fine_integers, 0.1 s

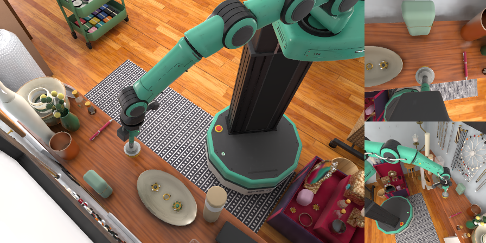R 266 -613 55, 6 -20 -98, -71 -70 10, 0. Camera 662 -446 918, -49 2 -87, 9 100 -3
26607,-61344,5461,27449,-11333,1965,0

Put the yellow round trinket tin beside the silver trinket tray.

28434,-60611,3635,27565,-11421,2056,0
